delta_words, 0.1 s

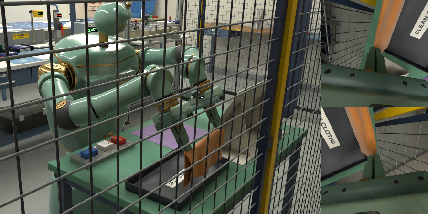R 86 450 979, 43 86 -27, 73 -50 -46, 3. L 202 450 1157, 42 87 -26, -73 50 47, 2. Base. Camera 615, 1 32 95, 100 -3 0

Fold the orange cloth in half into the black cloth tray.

R down 7 tipaway 0 open 2 L right 1 down 7 tipaway 0 open 1 B500500500
